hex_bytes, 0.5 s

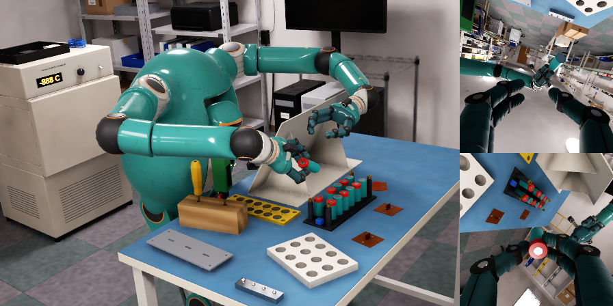R 136 543 1318, 58 51 64, -15 -71 69, 16, tips 0 -17 145, 12 16 146, -12 17 146. L 200 507 1454, -66 13 -74, 74 25 -63, 33, tips 0 26 146, 12 -24 147, -12 -24 147. Base. Camera 793, -3 35 93, 100 8 0

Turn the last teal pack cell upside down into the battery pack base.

7E4A858A7482585803FCC8008008008008008008008008007667D482D8356BB7EEBD7800800800800800800800800800800800800
